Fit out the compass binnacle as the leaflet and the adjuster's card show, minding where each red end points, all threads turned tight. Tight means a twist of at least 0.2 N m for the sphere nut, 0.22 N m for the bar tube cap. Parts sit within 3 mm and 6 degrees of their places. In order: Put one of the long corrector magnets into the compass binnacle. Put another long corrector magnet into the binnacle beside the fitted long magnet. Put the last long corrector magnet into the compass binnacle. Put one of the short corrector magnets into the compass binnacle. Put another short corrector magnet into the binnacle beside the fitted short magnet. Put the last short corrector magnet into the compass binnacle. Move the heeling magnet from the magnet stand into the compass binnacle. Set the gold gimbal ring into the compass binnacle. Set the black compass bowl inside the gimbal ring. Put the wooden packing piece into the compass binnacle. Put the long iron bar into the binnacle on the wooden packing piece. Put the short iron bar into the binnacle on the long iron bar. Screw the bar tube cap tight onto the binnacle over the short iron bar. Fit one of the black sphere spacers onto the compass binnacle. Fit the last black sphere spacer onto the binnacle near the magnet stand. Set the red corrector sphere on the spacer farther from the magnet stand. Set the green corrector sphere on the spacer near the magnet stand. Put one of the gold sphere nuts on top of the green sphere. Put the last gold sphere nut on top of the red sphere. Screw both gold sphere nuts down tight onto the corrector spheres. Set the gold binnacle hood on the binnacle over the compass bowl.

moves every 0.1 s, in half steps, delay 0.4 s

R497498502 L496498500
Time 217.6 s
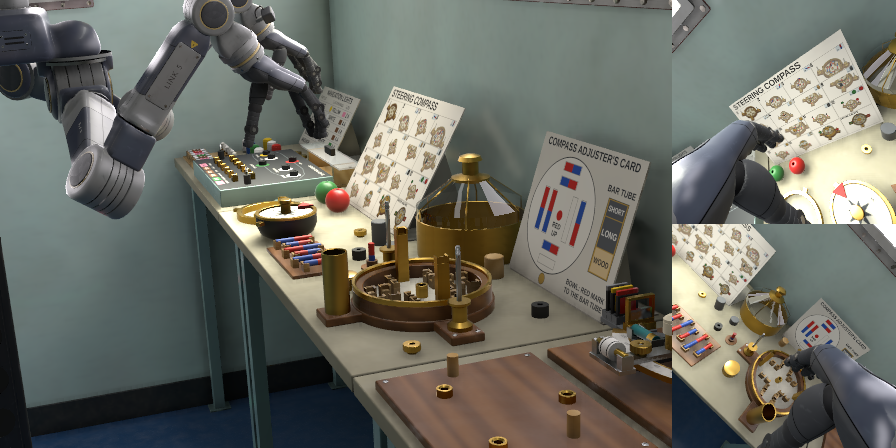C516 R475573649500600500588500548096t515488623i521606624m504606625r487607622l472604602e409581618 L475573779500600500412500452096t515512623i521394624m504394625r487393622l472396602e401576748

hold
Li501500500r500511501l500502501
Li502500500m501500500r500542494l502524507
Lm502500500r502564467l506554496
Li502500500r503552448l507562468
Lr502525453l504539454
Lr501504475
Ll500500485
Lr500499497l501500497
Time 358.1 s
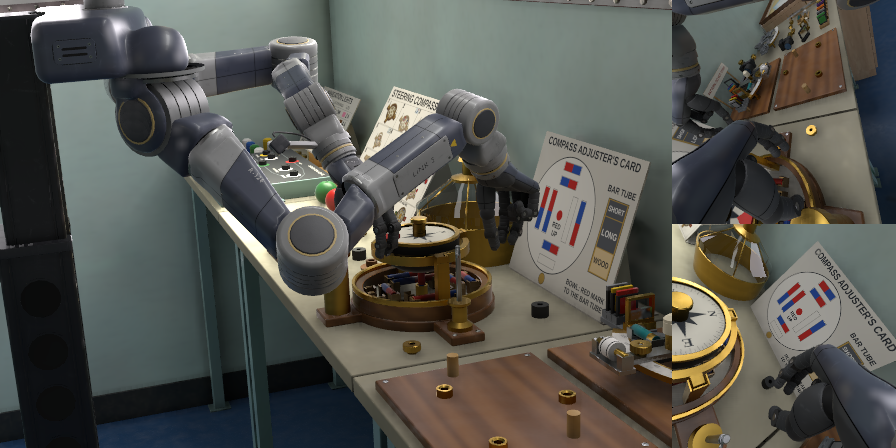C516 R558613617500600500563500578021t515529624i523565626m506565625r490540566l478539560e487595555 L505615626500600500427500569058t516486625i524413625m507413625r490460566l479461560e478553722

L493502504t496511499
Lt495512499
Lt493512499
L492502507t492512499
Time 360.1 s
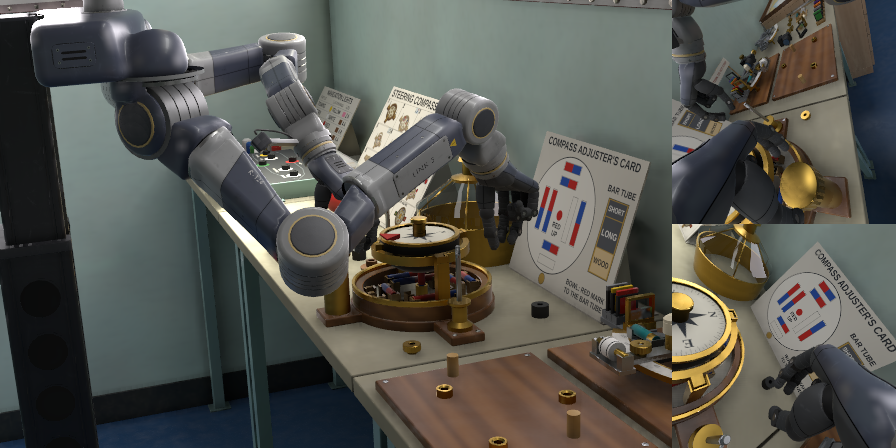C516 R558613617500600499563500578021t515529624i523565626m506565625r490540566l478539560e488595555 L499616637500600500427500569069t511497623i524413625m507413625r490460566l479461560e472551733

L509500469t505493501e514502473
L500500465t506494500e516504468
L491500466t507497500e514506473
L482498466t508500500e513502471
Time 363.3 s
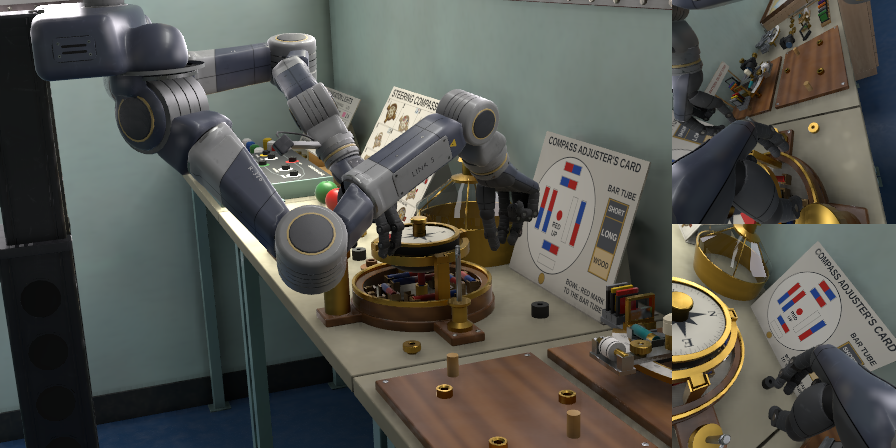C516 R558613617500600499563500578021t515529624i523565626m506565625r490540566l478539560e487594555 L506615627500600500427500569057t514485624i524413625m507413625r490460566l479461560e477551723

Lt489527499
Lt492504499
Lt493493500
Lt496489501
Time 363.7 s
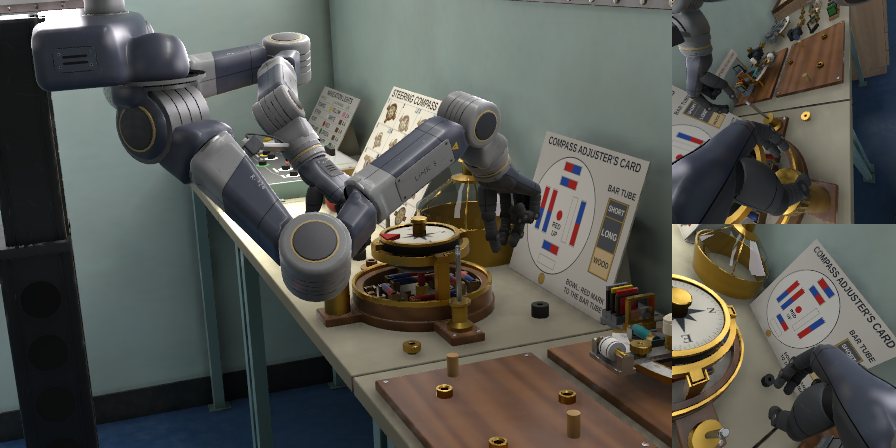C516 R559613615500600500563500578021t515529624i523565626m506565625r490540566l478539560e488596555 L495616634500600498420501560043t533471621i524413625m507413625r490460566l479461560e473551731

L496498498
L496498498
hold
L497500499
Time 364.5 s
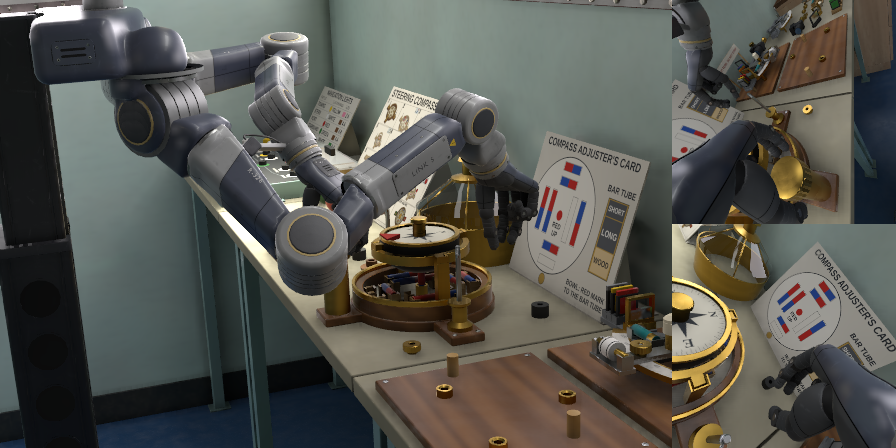C516 R558613617500600499563500578021t515529624i523565626m506565625r490540566l478539560e487595555 L494617637500600500419500558066t515494624i524413625m507413625r490460566l479461560e473551731

Li500505500
L498500501t500495500i500505500m500505500
Lt500496500i500505500m500505500
Lt500496500i500505500m500505500
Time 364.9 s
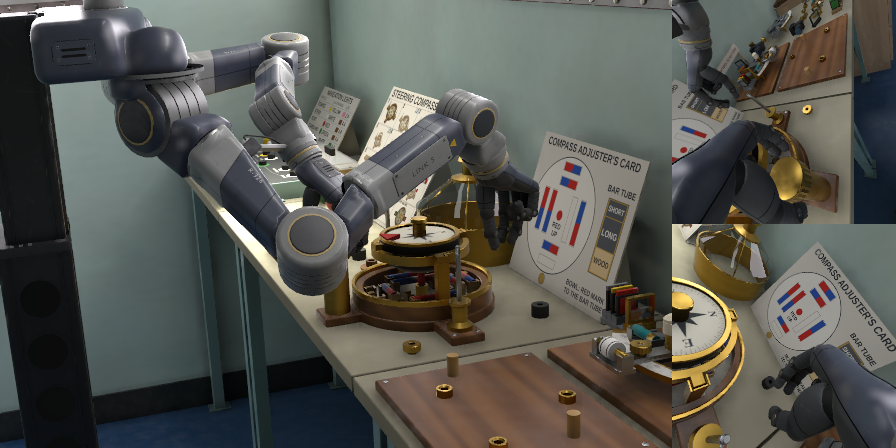C516 R558613617500600499563500578021t515529624i523565626m506565625r490540566l478539560e487595555 L493617637500600500419500558065t515494624i524414625m507414625r490460566l479461560e474551731

Lt500496500i500505500m500505500
Lt500496500i500505500m500505500
Lt500501500i500505500m500505500
Li500505500m500500499
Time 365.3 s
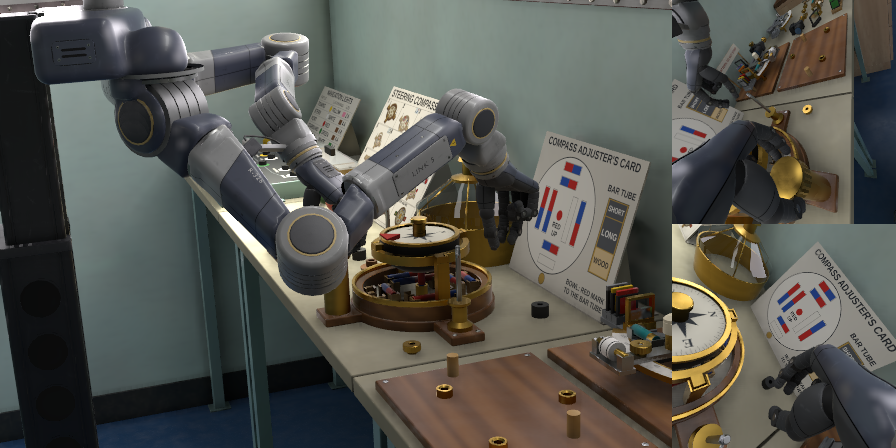C516 R558613617500600499563500578021t515529624i523565626m506565625r490540566l478539560e487595555 L494617637500600500419500558053t515488624i524421625m507420625r490460566l479461560e474551731

Lt500493500i499502500m500503499l500500499
L497500502500502500500t501480498i499506499m500508498r500499498l500500498
L497498502500516500500t502469493i498511497m499513496r500500497l501500497
L497496502500530500500t502469493i499514497m499514496r500500497
L498496501499536498500t501468492i499516496m500517495r500500497l501499497
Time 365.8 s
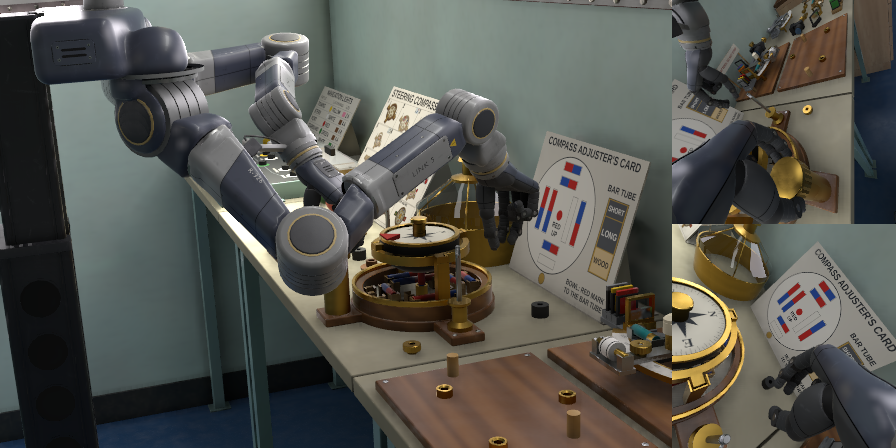C516 R558613617500600499563500578021t515529624i523565626m506565625r490540566l478539560e487595555 L494617637500600500419500558048t515489625i524426626m507424625r490460566l479461560e474551731

L498496501499540498500t498470492r500500497
L498496501500540500500t497469492r500500497l500500498e489482513
L497496499500540500500r500500497l500500498
L497496499500540500500
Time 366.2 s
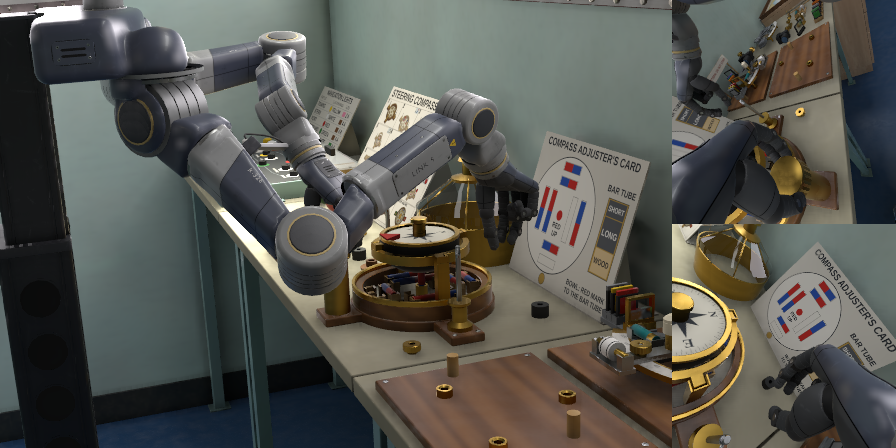C516 R558613617500600499563500578021t515529624i523565626m506565625r490540566l478539560e487595555 L493617637500600500426500567044t518484625i523426625m505425625r490460563l479461557e472551733

L497496499497540499500t495468492r500499497l500499498
L497498499497540499500
L497498499500542500500
L497496499500542500500t493468492m500514496r499499499l500499499e503530498
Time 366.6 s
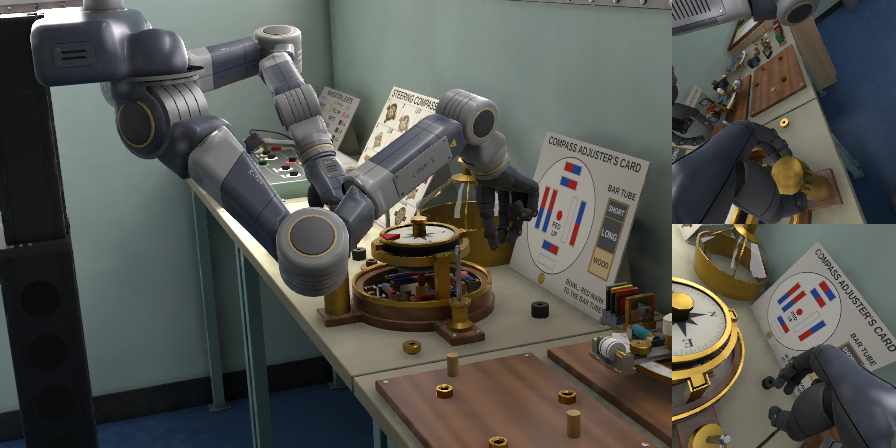C516 R558613617500600499563500578021t515529624i523565626m506565625r490540566l478539560e487595555 L493617637500600501449500586043t519485625i524427625m506426625r491460560l479461554e470548736

L496496500499540498500t491468491l500499499
L496498500499532498500
L496496500500522500500t488468491r500499499l500499499
L497496499500518500500
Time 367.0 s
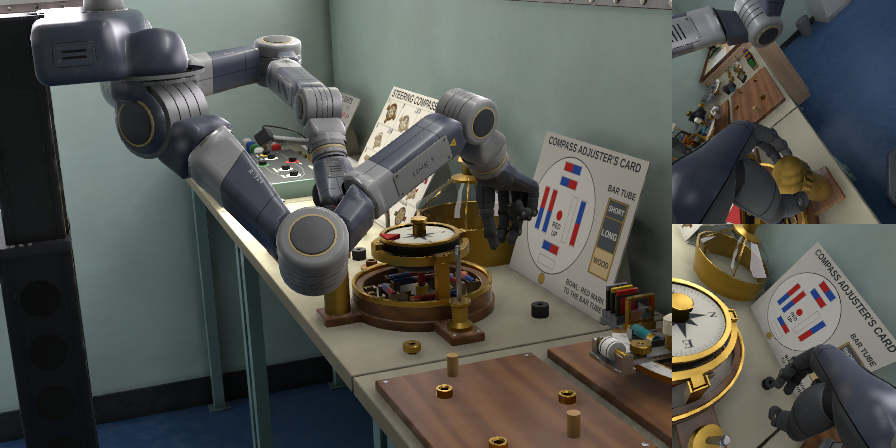C516 R558613617500600499563500578021t515529624i523565626m506565625r490540566l478539560e487595555 L494617637499600500479500598043t521485625i524427625m506427625r491459557l479460552e470553737

L498500501500498500500
Lt486468491r500499499
hold
hold
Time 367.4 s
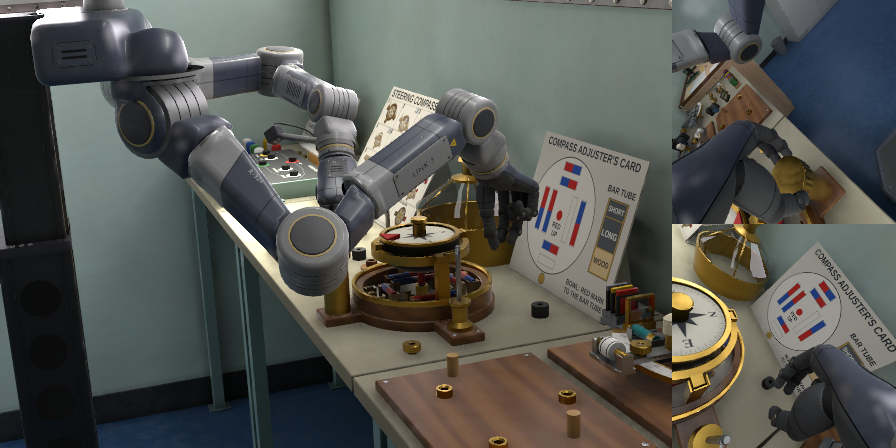C516 R558613617500600499563500578021t515529624i523565626m506565625r490540566l478539560e487595555 L493617637499600500498500600043t522484625i524427625m505426625r490458556l478458551e470557736

Lt486468491i499514497m501515495
R502502503t500495500i500505499m500504500 Lt495476495i499511498m501511497
R517516513500502500500t500493500i500506499m500506500 L501498502t496492499i500504499m500504499
R536532525500506500500 L501496502t500501500i500499500m500499500
R553550538500508500500i500503500 Lt499502500i500498500m500498500
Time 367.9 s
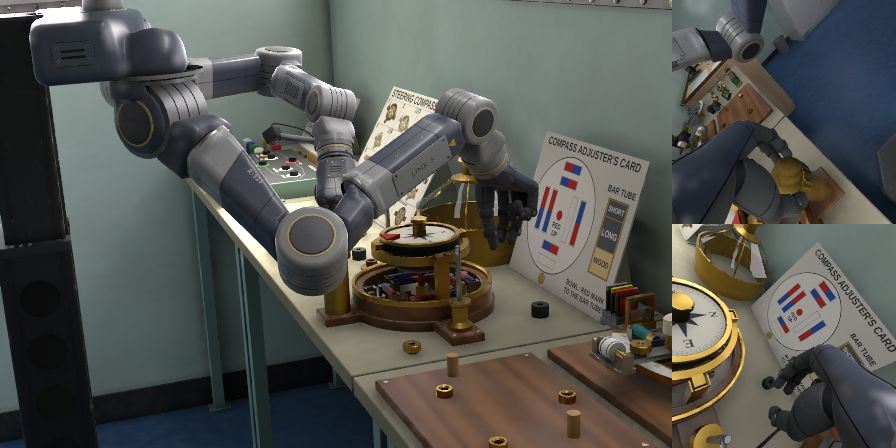C516 R558613617500600499563500578021t515529624i523565626m506565625r490540566l478539560e487595555 L493617637499600499494501600043t520485625i524427625m505426625r490457556l478458551e470557737

R560564546500508500500 Lt499503500i500497500m500497500
R552574541499506498500 Lt499503500i500496500m500496500
R538576529501506497500 L497494502t496506500i499490500m500492500r500502504l500502504
R521564516e502512522 L496470505500496500500t496504500i499492500m501493500r500501503l500501503
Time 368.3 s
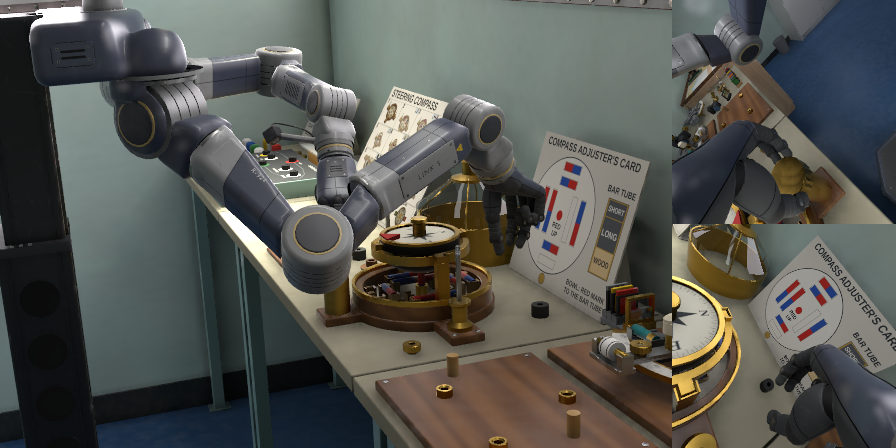C516 R562617620500600500564500577032t515523624i523570625m506570625r490540566l478539560e489595558 L493617637499600500495500600045t522486625i524426625m505425626r490457555l478458551e470557737

R506546506e499508510 L498446515500490500500t496501500r500502507l501502506
R498524501 L501440541500476500500i500499500r500501504l500500503
L506448569500458500500t498499499l500500503e447446559
L509468585499448498500r500500502l500500502e435446559
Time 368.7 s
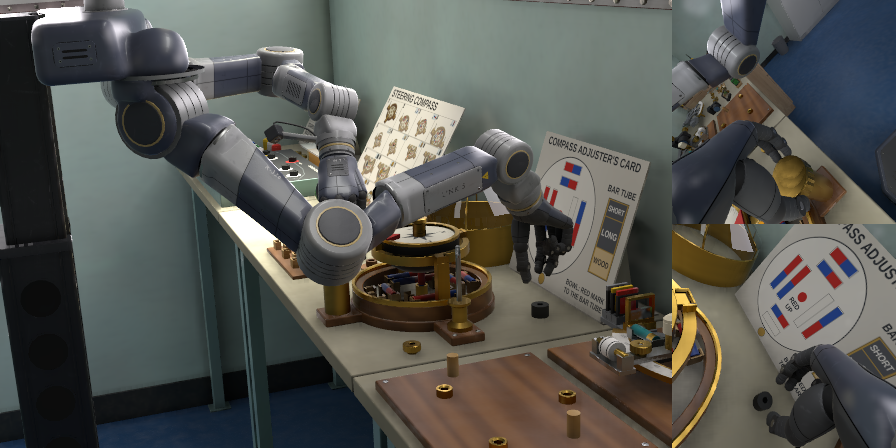C516 R574633628499600500568501573034t515522624i523571625m506571625r490540566l478539560e494596568 L494616638500600500495500600054t520490625i524421625m505420626r490458556l478459551e470557737

L510486592500446500500r500500502e430456555
L510496592500446500500r500500502e427460550
L511502589500446500500r500500502l501500501
L510508587500444500500r500500502e435488536
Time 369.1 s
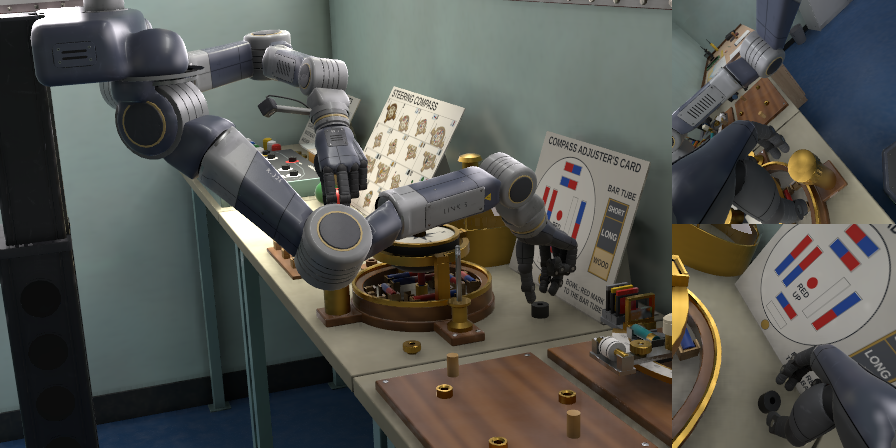C516 R575639629500600500568500573034t515522624i523571625m506571625r490540566l478539560e493598569 L495604646500600499476501597060t516491625i524416625m506416626r490460562l478460557e463548745

L511510589502444499500e440510533
L511512589500444500500l500501501e446528530
L512514588500444500500e451534527
L511516589500446500500
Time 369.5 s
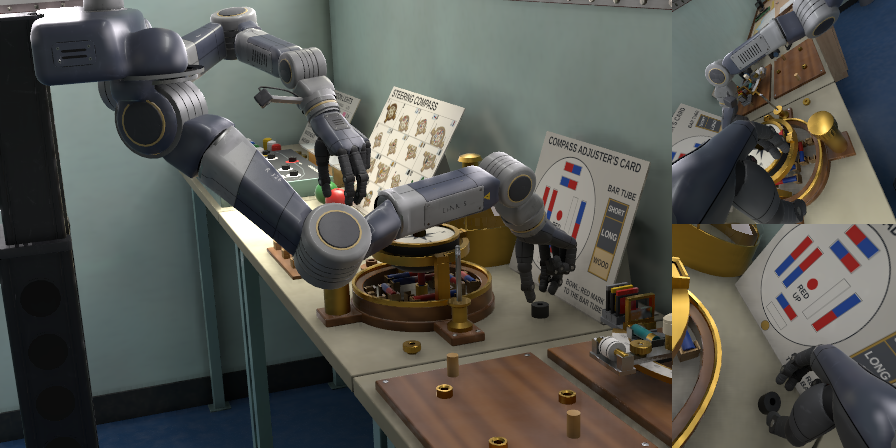C516 R575639629500600500568500573034t515522624i523571625m506571625r490540566l478539560e493598569 L498603666500600499439501579060t515491624i524416625m506416626r490460564l478460558e447538756

L511516589501446502500
R497500499 L512514588503444501500
L511514586502444499500e473506509
L510514584500448500500e478506506
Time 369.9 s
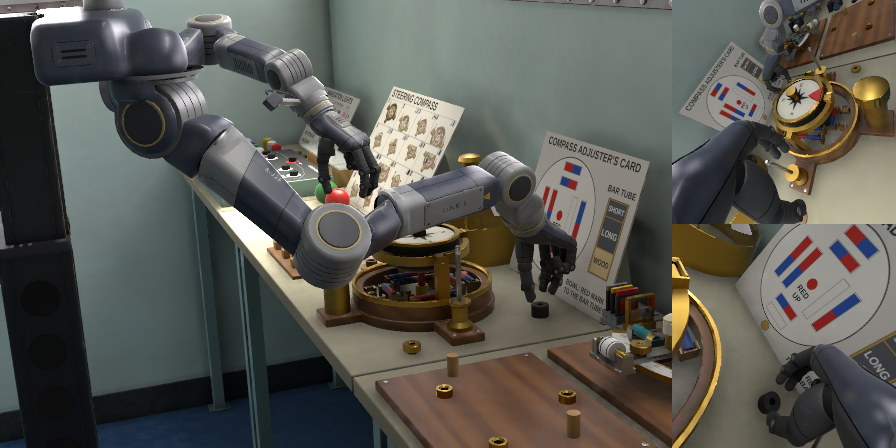C516 R575639629500600500568500573034t515522624i523571625m506571625r490540566l478539560e493598569 L501606686501600499411501546060t515491624i524416625m506416626r490460566l479461560e433543764

L509514578500452500500e486504504
L508510560502462499500e497504499
L505506544502472499500e500506500
L501502521501486502500e501508502
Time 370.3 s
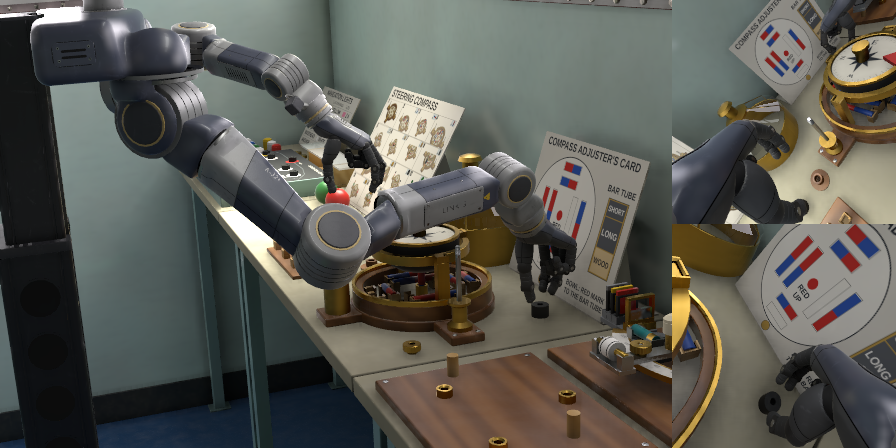C516 R575639629500600500568500573034t515522624i523571625m506571625r490540566l478539560e493598569 L504609706501600500400501505060t515491624i524416625m506416626r490460566l479461560e425545767

R499498498 Le504502500
L499500498
hold
hold
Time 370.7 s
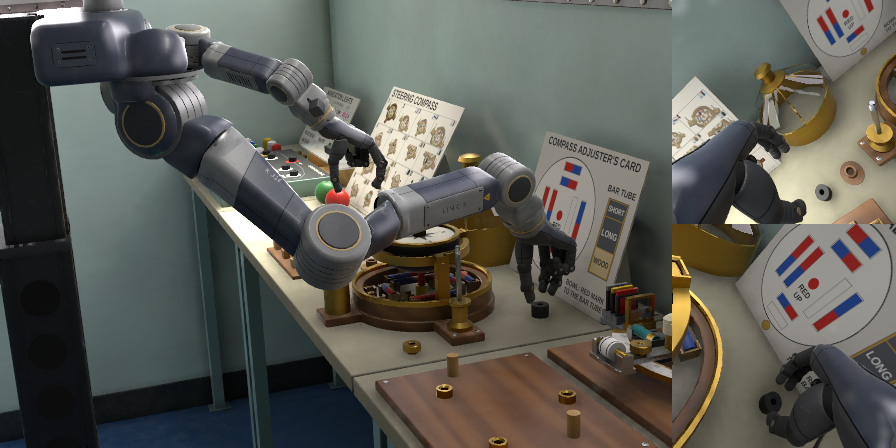C516 R575639629500600500568500573034t515522624i523571625m506571625r490540566l478539560e493598569 L506612720501600500403501475060t515491624i524416625m506416626r490460566l479461560e422546767

R499506498
R499516498
R497524499
R497528499
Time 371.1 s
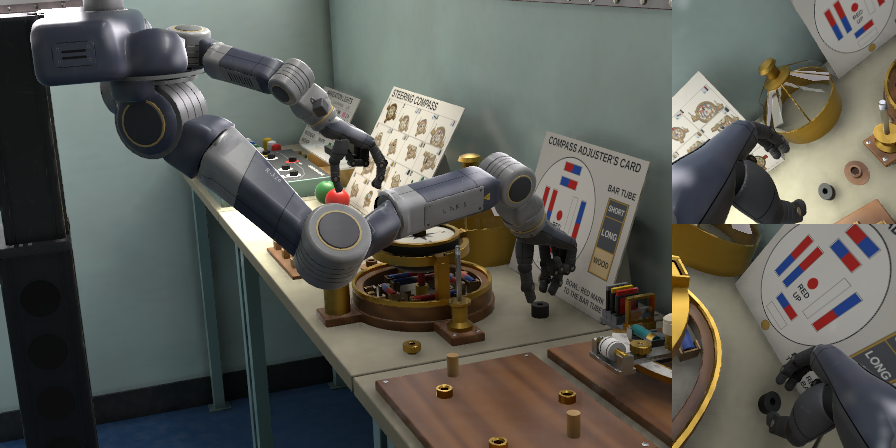C516 R575639629500600500568500573034t515522624i523571625m506571625r490540566l478539560e493598569 L506612721500600500403500474060t515491624i524416625m506416626r490460566l479461560e422547767

R497518499
R497504499
hold
hold
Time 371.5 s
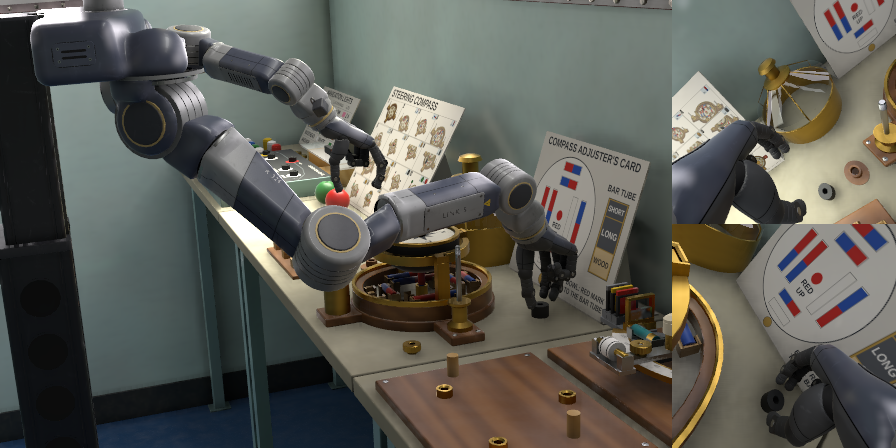C516 R576642629500600500568500573034t515522624i523571625m506571625r490540566l478539560e493599569 L506612721500600500403500474060t515491624i524416625m506416626r490460566l479461560e422547767

R499500498t500504500i500496500m500496500
hold
R497500499m500496500
Rt500503500i500496500m500496500
Rt500503500m500496500
Ri500496500m500496500
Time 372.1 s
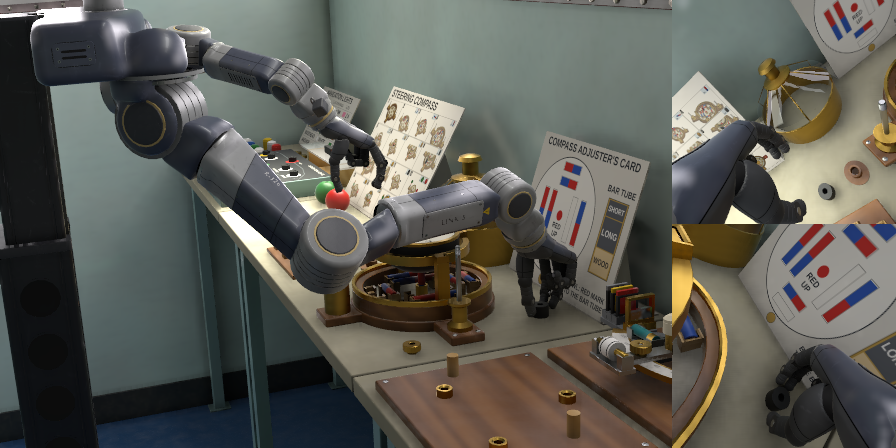C516 R575645629500600500568500573034t515522624i523571625m506571625r490540566l478539560e492600570 L506612721500600500403500474060t515491624i524416625m506416626r490460566l479461560e422547767

Rt500498500i500496500m500501500
Rt500502500i500499500m500499500
Rt501509498i500498499m500497499r500501498l500501498
R497494499t501513497i500498499m500495498r500500497l501500497
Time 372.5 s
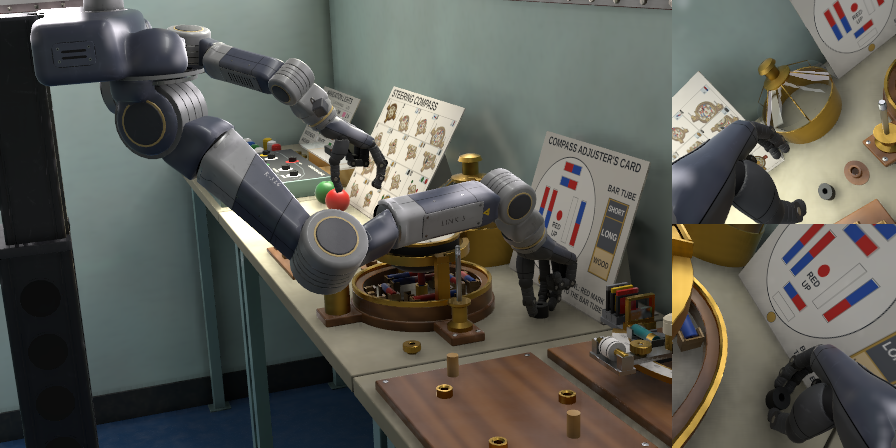C516 R575645629500600500568500573024t515526624i523566625m506565625r490540566l478539560e492600570 L506612721500600500403500474060t515491624i524416625m506416626r490460566l479461560e422547767

R491472496t500507499i500499500m500497499r500500497l501501497
R482444490t500507498i499497499r500500497l501501497
R463422480t500508498i499495498m500495498r500500497
R443410471t500509498r500500497l500500498e483492456
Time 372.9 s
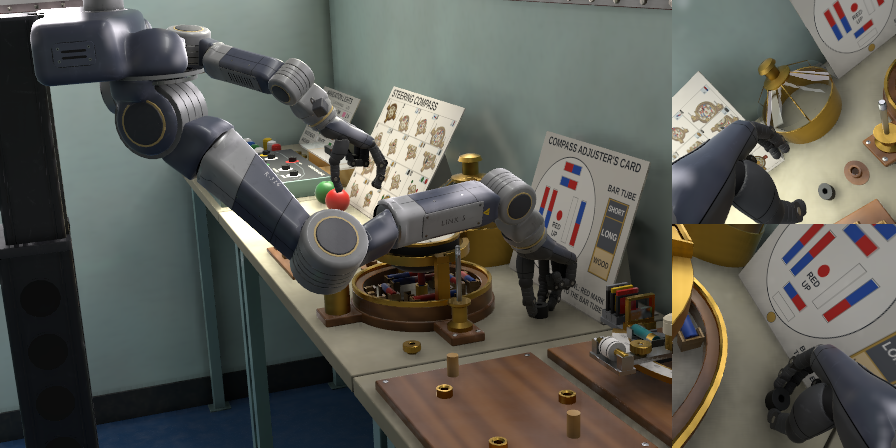C516 R575645629500600500568500573023t515526624i524564625m506565625r490540566l478539559e492600570 L506612721500600500403500474060t515491624i524416625m506416626r490460566l479461560e422547767

R433410465t501510498i499495499m500494498r500500497l500500498e479492452
R429412463t501512497i499495499l500500498e479492457
R426414462t501513497i499494499m500493498r500501497l500501498e481490460
R426418462t501513496l500501498e482488462
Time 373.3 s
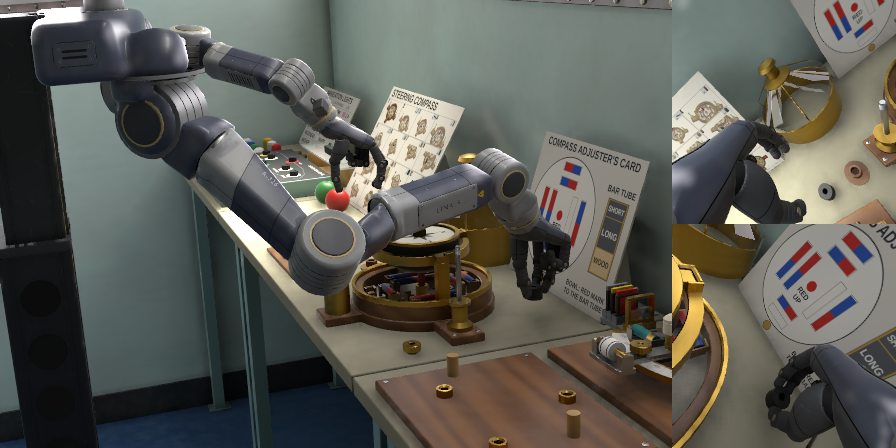C516 R571635627501600500568500573022t515528624i524565625m506565625r490540562l479540556e491599566 L506612721500600500403500474060t515491624i524416625m506416626r490460566l479461560e422547767

R426428462t501515496i499492498m500492497e480490466
R430442465r499501498l500501499e478494471 L497498499
R448478475e477506481
R469512486
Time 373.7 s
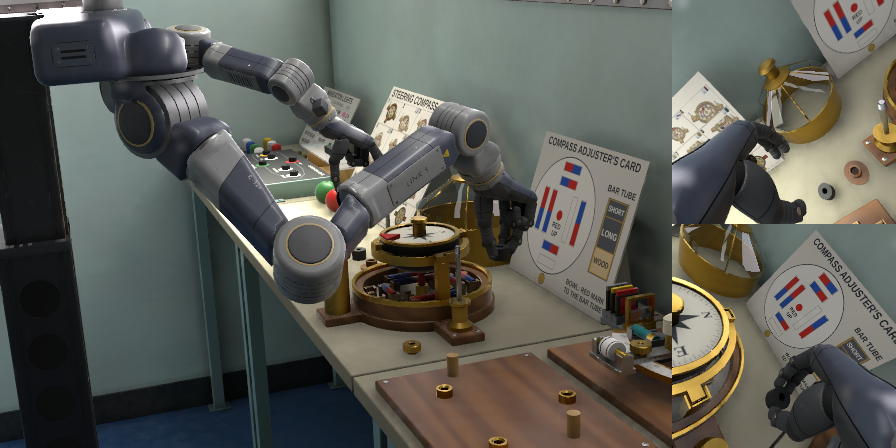C516 R556615619501600500568499573021t516528624i523565625m506564625r490540559l479540553e485598555 L506612721500600500403500474060t515491624i524416625m506416626r490460566l479461560e422547767

R487518494r500502499l500500499
R496506498
hold
hold
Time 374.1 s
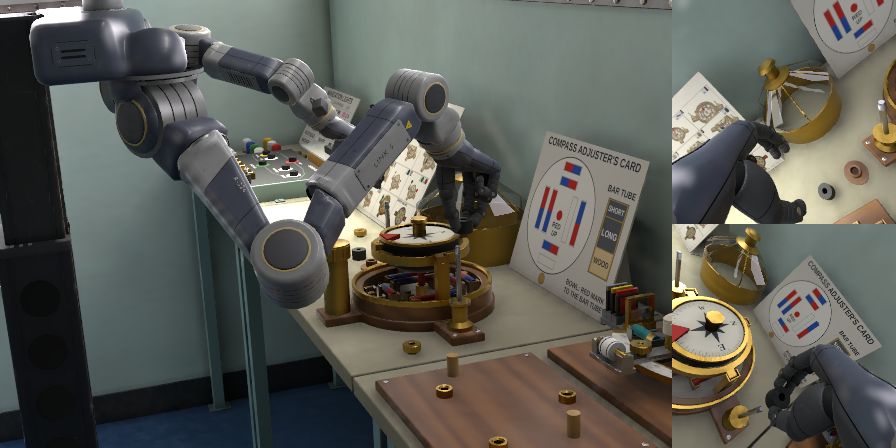C516 R543604612501600500568499573020t516529624i524564625m506564625r490542556l478542551e480598549 L506612721500600500403500474060t515491624i524416625m506416626r490460566l479461560e422547767

R497502499
R497508499
R497516499
R497526499
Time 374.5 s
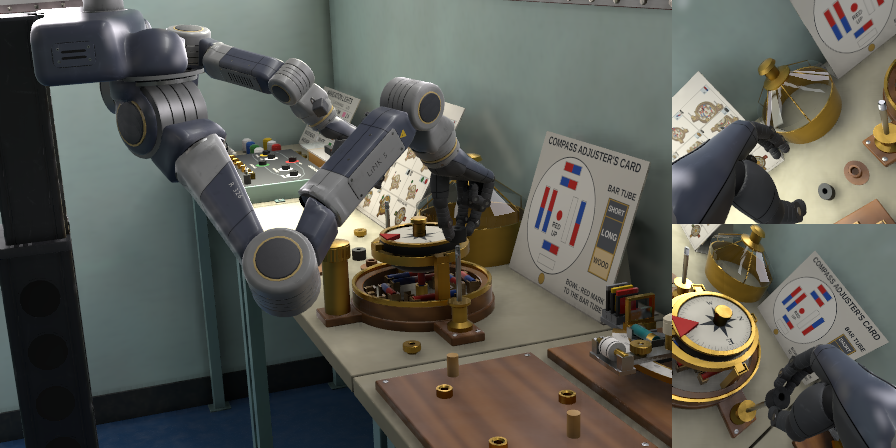C516 R541606611500600500568500573020t516529624i524564625m506564625r490543556l478542551e478600549 L506612721500600500403500474060t515491624i524416625m506416626r490460566l479461560e422547767

R497548499
R497566499
R497574499
R497572499499500498500e463530512
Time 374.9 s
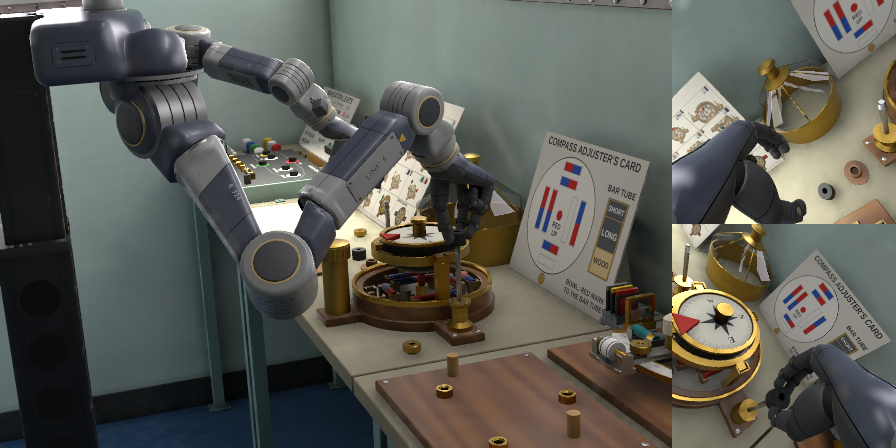C516 R541608611500600500568500573020t516529624i524564625m506564625r490543555l478542551e477601549 L506612721500600500403500474060t515491624i524416625m506416626r490460566l479461560e422547767

R497554499
R497534499
R497516499
hold
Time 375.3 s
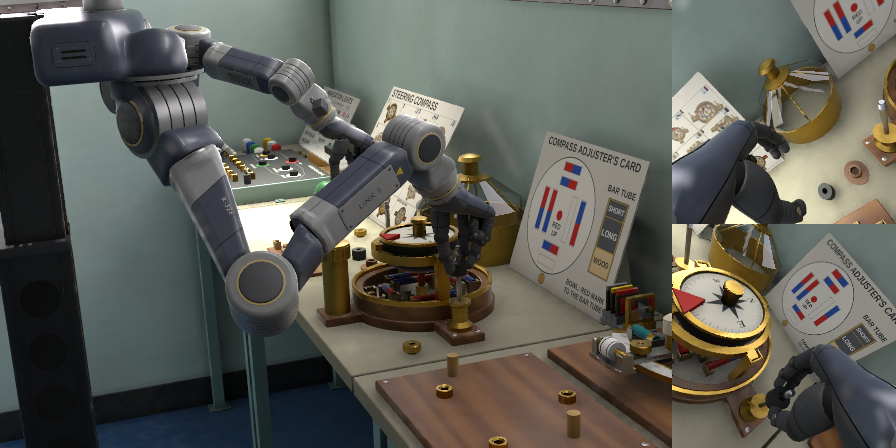C516 R541622611500600500568500573020t516529624i524564625m506564625r490543555l478542551e470608552 L506612721500600500403500474060t515491624i524416625m506416626r490460566l479461560e422547767

R498500501
hold
Rt500511497i499494498m500494498 L499504498t500495500i500504500m500505499
R497498499t500504499i500498499m500498499 L499532498500498500500t500487500i500512500m500512499
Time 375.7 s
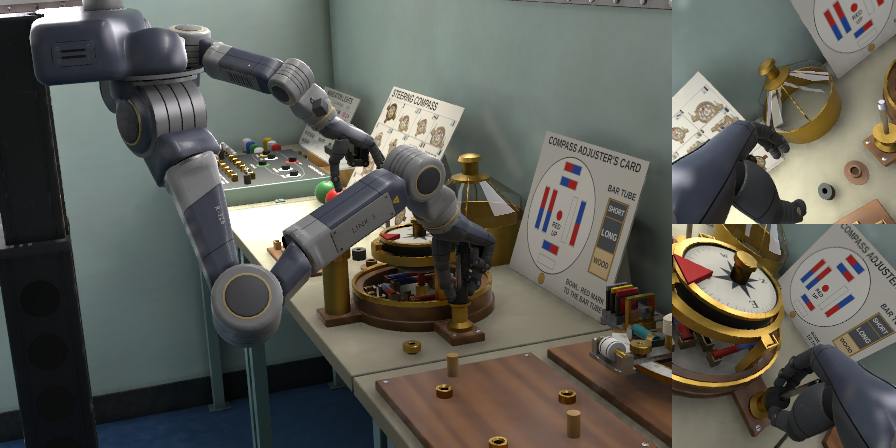C516 R541630611501600500568500573020t516529624i524564625m506564625r490543555l478542551e465612554 L506612721500600500403500474060t515491624i524416625m506416626r490460566l479461560e422547767

Rt500499500i500501500m500501500 L497564499i500512500m500512500
Rt500498500i500502500m500502500e503500501 L498590501t500496500i500502500m500501500e511560498
R497492499t500497500i500503500m500503500 L497600499499498498500t501487498i499505499m500505499r500500498l500499498e511564496
R497468499500502500500t500496500i500504500m500504500 L497584499t500498500i500502500m500502500r499500500l501500500
R499438498500506500500i500504500m500505500r500498504l501499504 L499558498t500501500i500501500m500501500
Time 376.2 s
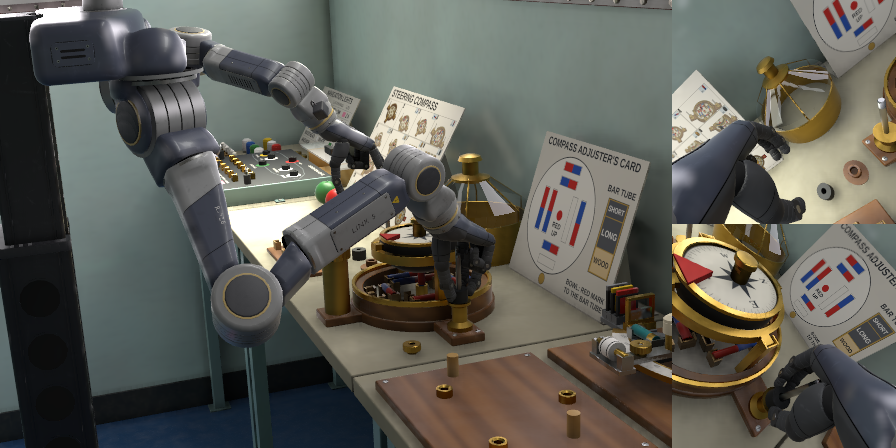C516 R541630611501600499568500573021t515528624i524565625m506564625r490543555l478542551e465612554 L506615721500600500404500473051t515487624i524420625m506421625r490460566l479461560e423549767

R499414498500520500500l500499503 L499530498t500494499i500505499m500505499r500500499l500500499
R498402501500534500500i500502500r500498507l501498506e550456487 L497508499t500502501i500499500m500499500r500500501l500500501
R498412501500548500500t500499500l500499503e549458492 Lt500495500i500503500m500503500r500500499l500500499
R498432501500554500500r500500503e546466503 Lt499504501i500499501m500498501r500500501l500500501
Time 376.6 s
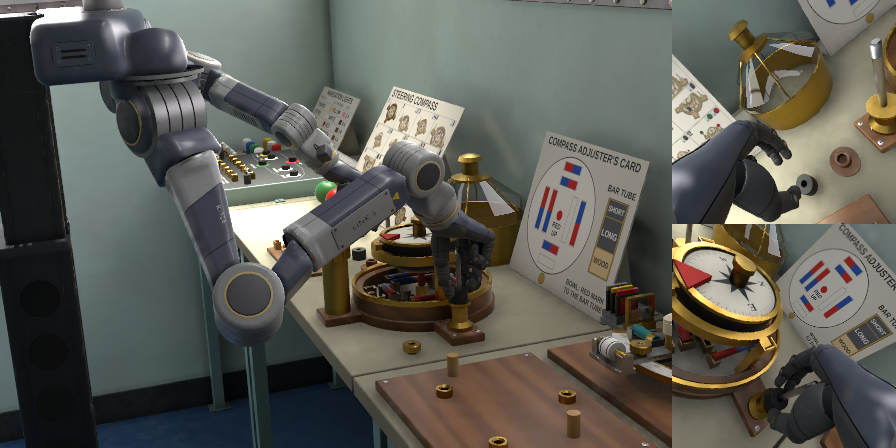C516 R541628611501600499569500573028t515525624i524568625m506568625r490543556l478542551e466611553 L506635721500600500404500472031t516474623i523428625m506428625r490460565l479461559e425562767

R498460501502546499500r500500502l500500502e533480508
R498480501502536499500r500500502 Li500499500
R498494501501520502500r500500502
R499498498r500500502l501500502 Lt500501500
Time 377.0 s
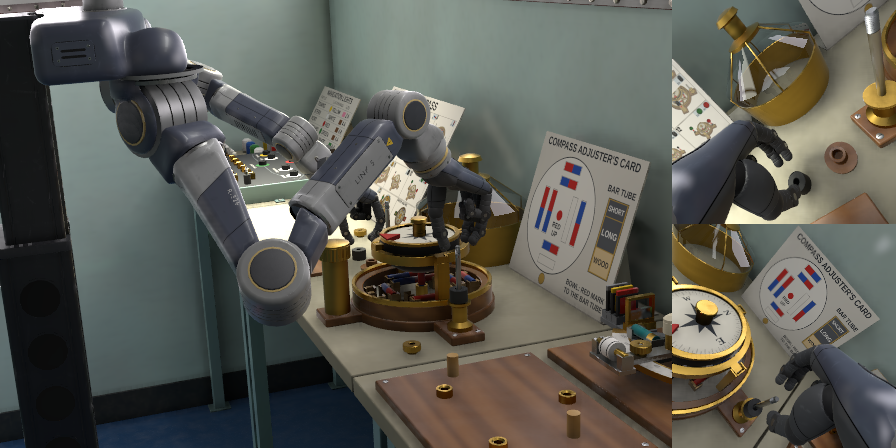C516 R541608611500600499584500554033t515523624i524571625m506571625r490541562l478540556e476602551 L506639721501600500404501472031t515475624i524429625m506429625r490460566l479461559e425565766

hold
Rr500499501
hold
hold
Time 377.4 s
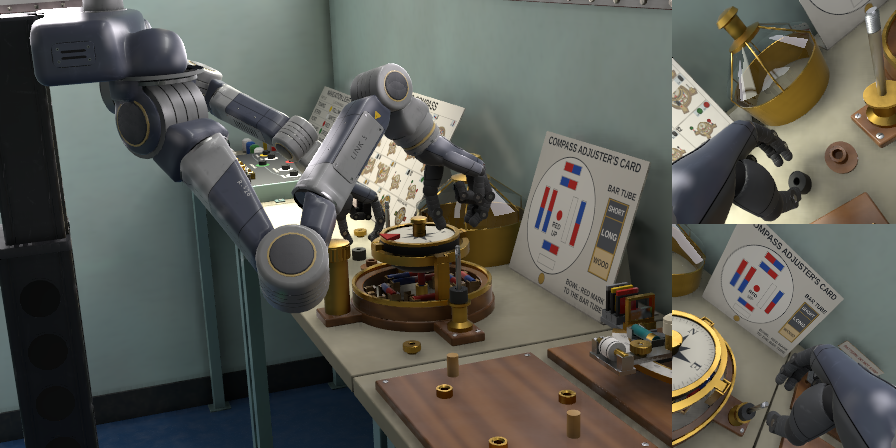C516 R541603611500600500596500529034t515522624i524571625m506572625r490541564l478540558e481600552 L506639721501600500404500472033t515477624i524429625m506428625r490460566l478461560e425565766

L498500501
R496500500 L499500505
hold
R497500499
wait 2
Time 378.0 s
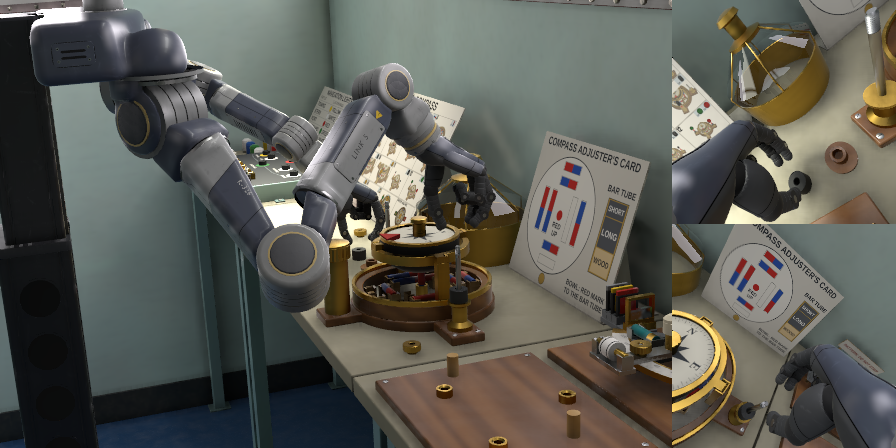C516 R541603611500600500596500529034t515522624i524571625m506572625r490540566l479539559e481600552 L506639721501600500404501472034t515478624i524429625m506428625r490460566l478461560e425565767

L495502496
L491506493
L491510493
L492512495
L495520499
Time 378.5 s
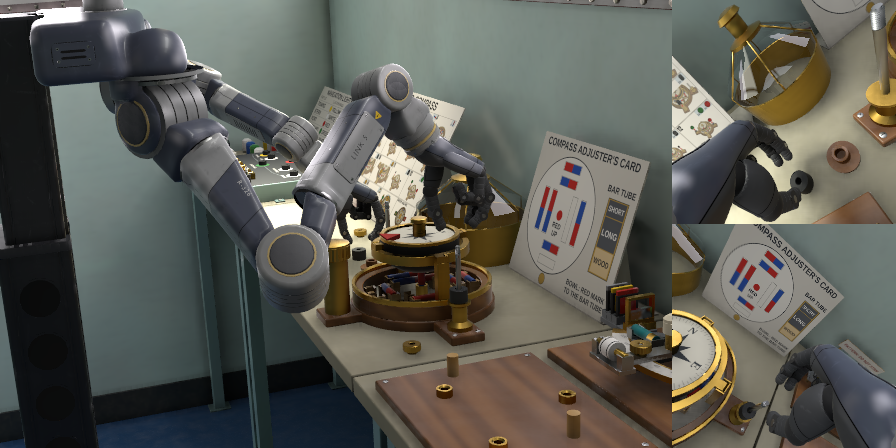C516 R541603611500600500596500529034t515522624i524571625m506572625r490540566l479539559e481600552 L506639722501600500404500472034t515478624i524429625m506428625r490460566l478461560e424565767

L497526499e507512496
L500518500e510504497
L499506498e505504497
hold
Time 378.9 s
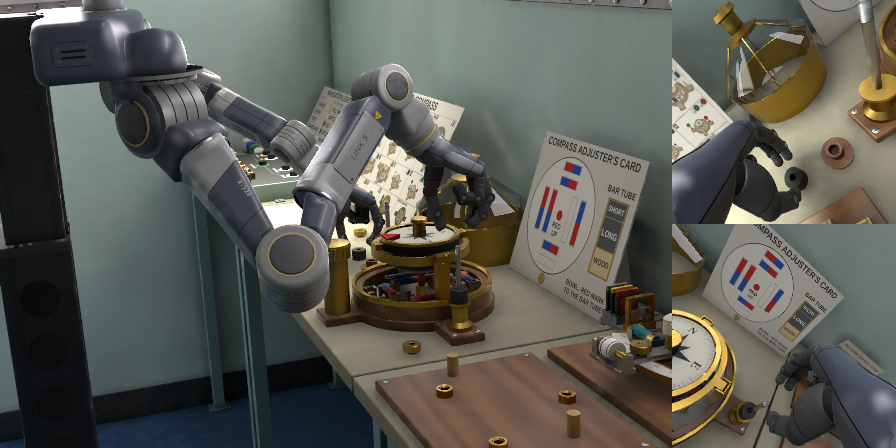C516 R541603611500600500596500529034t515522624i524571625m506572625r490540566l479539559e481600552 L505641721501600500404501472034t515478624i524429625m506428625r490460566l478461560e424567766

hold
Lt500496500i500504500m500504500
L498500501t500495500m500505500
Li500504500m500505500
